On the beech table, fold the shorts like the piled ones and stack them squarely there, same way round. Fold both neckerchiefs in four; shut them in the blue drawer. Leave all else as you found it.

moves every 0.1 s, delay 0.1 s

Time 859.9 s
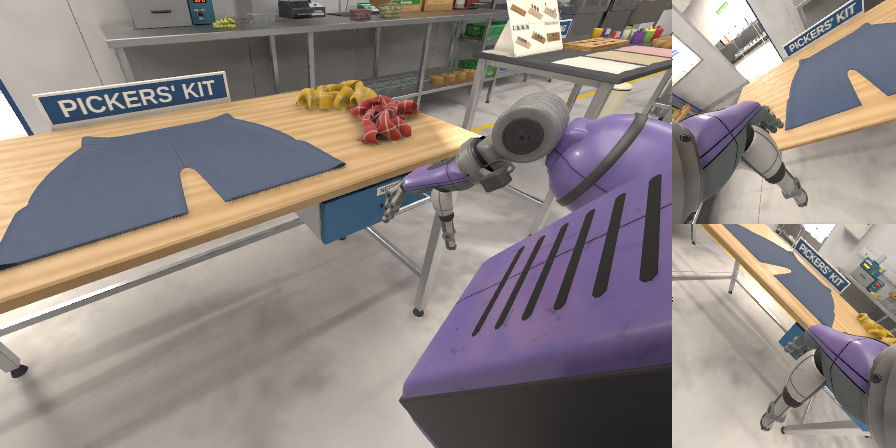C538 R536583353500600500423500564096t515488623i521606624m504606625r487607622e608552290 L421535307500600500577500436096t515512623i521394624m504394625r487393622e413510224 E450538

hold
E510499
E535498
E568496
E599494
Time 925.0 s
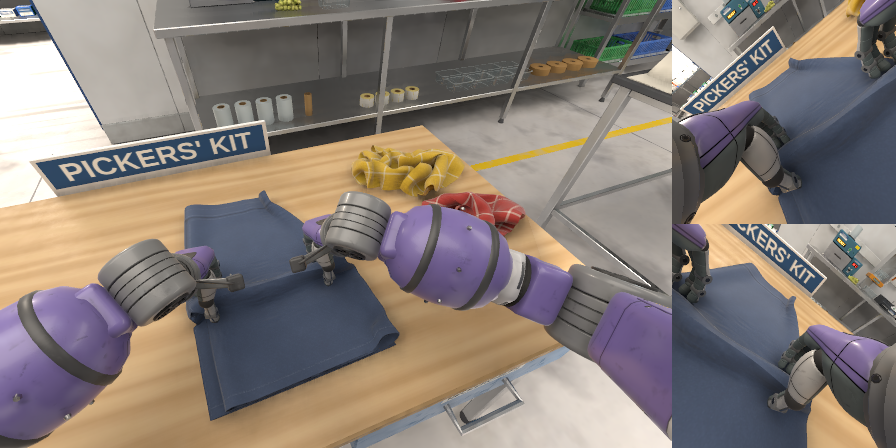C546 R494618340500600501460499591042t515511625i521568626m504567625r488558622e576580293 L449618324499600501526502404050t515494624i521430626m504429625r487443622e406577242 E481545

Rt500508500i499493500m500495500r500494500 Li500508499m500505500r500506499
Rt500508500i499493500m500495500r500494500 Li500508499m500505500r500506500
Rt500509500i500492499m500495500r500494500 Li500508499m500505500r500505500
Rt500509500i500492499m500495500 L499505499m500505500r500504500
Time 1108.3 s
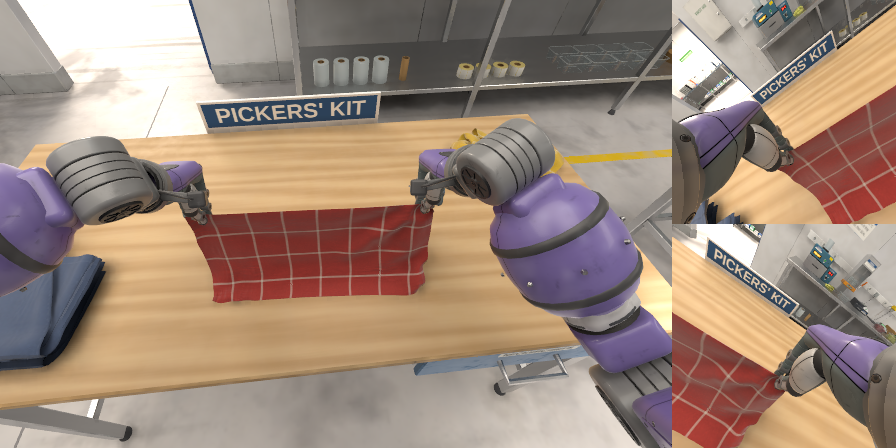C553 R539600341500600507494493600000t514536625i521549625m503552627r488547622e585591263 L445601335499600507506507400000t515463625i521451625m501449625r488453622e389555258 E495552

R499476511504499500500 L499475505504499500500
R499478515506499501500 L499476510505499501500
R498480520506499501500 L499478516506499501500
R498481524506499501500 L498481521506499501500
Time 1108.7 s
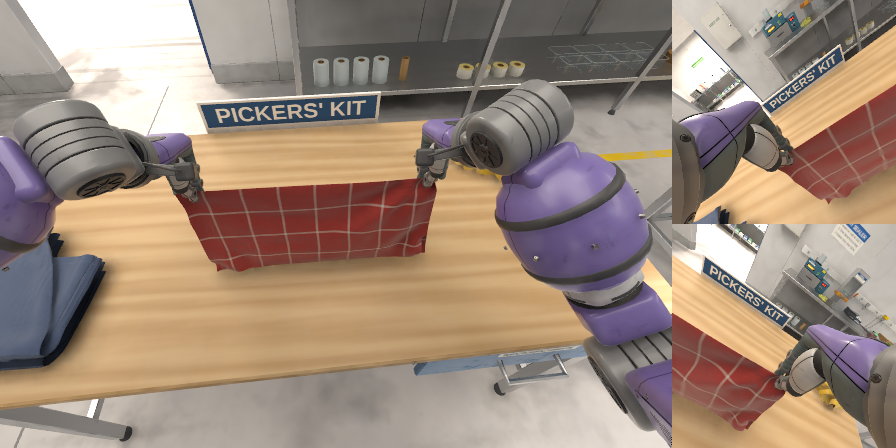C553 R539590347499599514492486599000t514536625i521549625m503552627r488547622e584588270 L445590339498599513508513401000t515463625i521451625m501449625r488453622e389552259 E495552

R497483527506499500500 L497483525506499500500
R497486527506499500500 L498485526506499500500
R498489525505500500500 L498488524506499501500
R498492521504500501500 L498491520505500501500e505497509
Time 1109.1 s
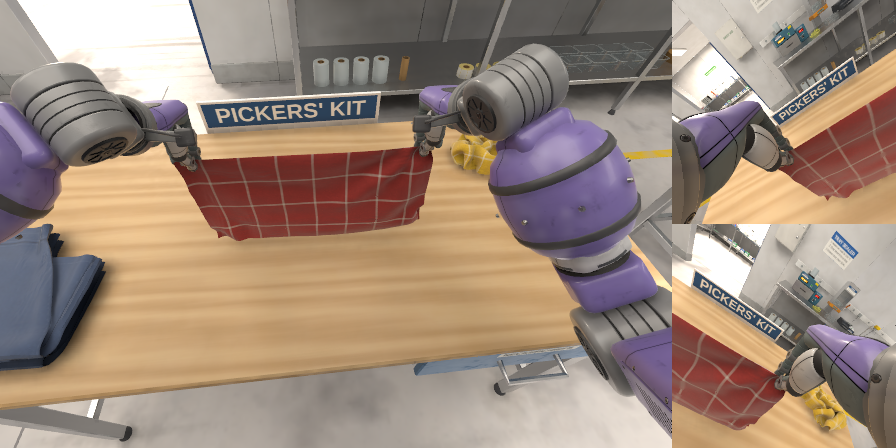C553 R538583358498598522491478597000t514536625i521549625m503552627r488547622e581584276 L443583349498598521509521403000t515463625i521452625m502450625r488453622e391552263 E495552

R498494517503500501500 L498494516503500500500
R499496512502499500500 L499495512502500500500
R500499506
R500500501501500500500
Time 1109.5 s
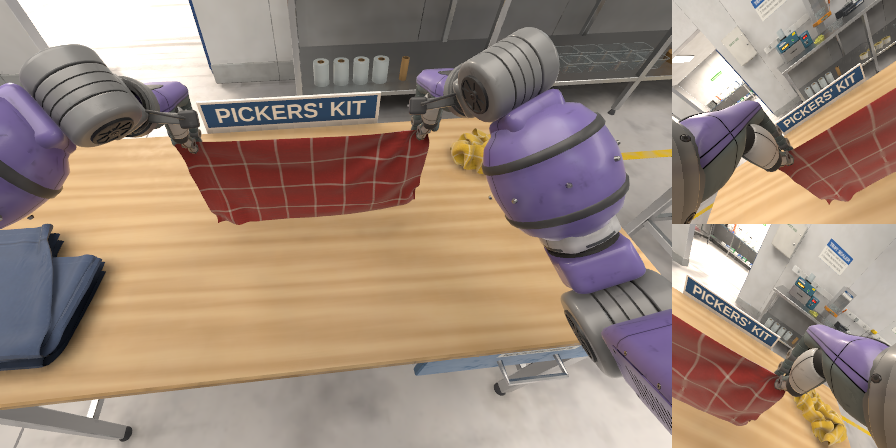C553 R537581365498597525491475596000t514536625i521549625m503552627r488547622e579582280 L443580355497597525509525404000t515463625i521452625m502450625r488453622e393551266 E495552

hold
hold
hold
hold
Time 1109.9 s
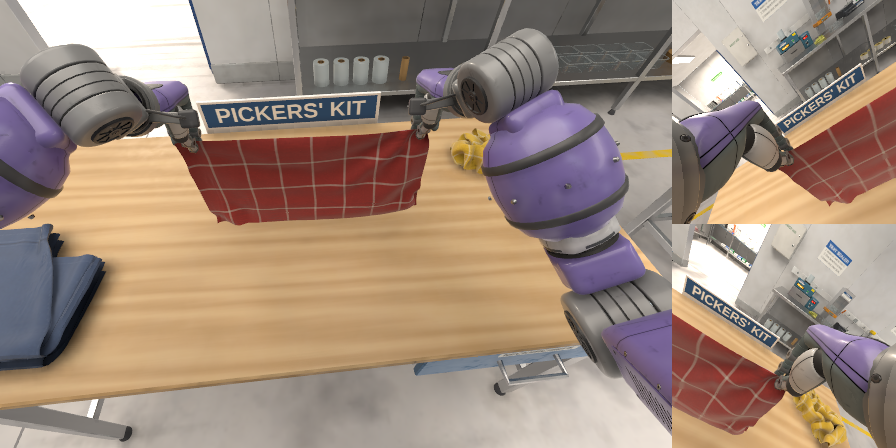C553 R537581365498597525491474596000t514536625i521549625m503552627r488547622e579582280 L443580355497597525509526404000t515463625i521452625m502450625r488453622e393551267 E495552

hold
R500500500
hold
hold
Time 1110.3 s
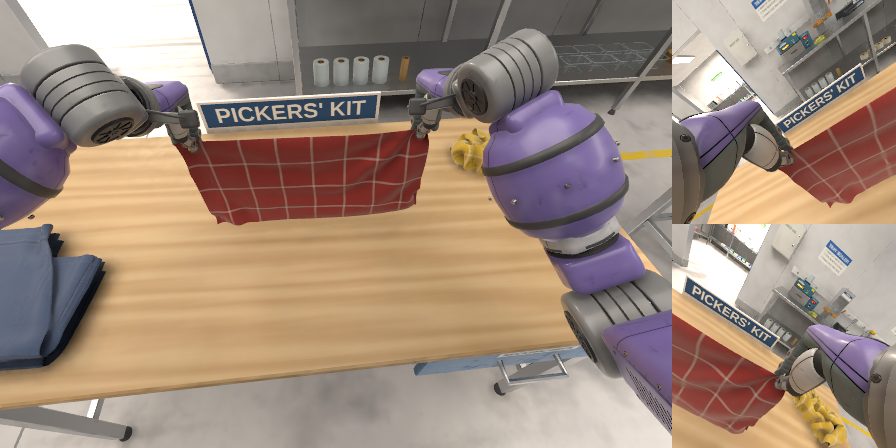C553 R537581365498597525491474596000t514536625i521549625m503552627r488547622e579582280 L443580355497597525509526404000t515463625i521452625m502450625r488453622e393551267 E495552

hold
hold
hold
hold
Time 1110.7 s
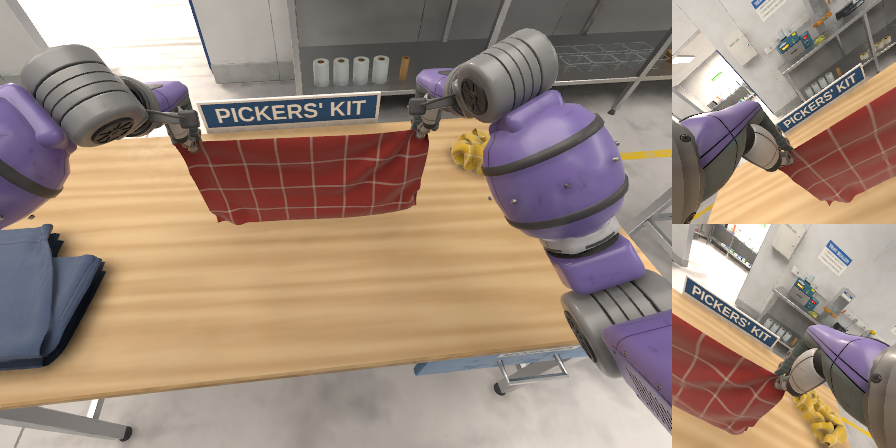C553 R537581365498597525491474596000t514536625i521549625m503552627r488547622e579582280 L443580355497597525509526404000t515463625i521452625m502450625r488453622e393551266 E495552

hold
hold
R500503500 L500503500501500500500
R500507500501500500500 L500507500
R500511499 L500512499501500500500
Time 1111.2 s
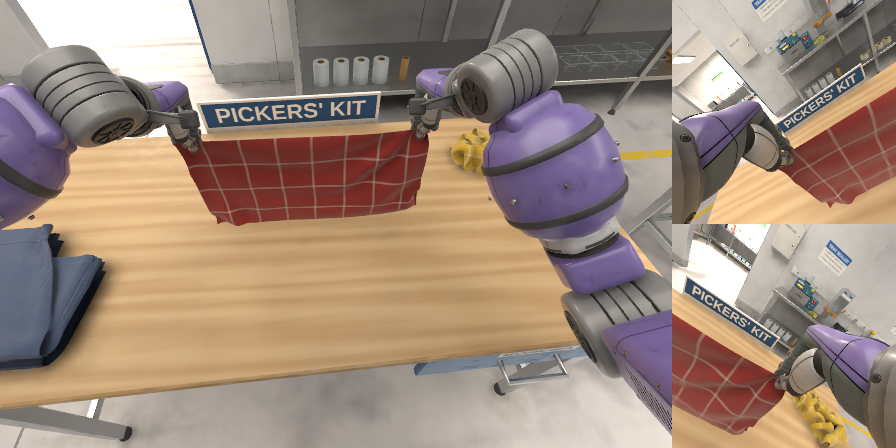C553 R537581365498597526491474596000t514536625i521549625m503552627r488547622e579583280 L443581355497597526509526404000t515463625i521452625m502450625r488453622e393551266 E495552

R500513497502500500500 L500513498502500500500
R500515496502500501500 L500515497
R500516495503500501500 L500516496502500500500
R501515494503500500500 L501516495502500500500
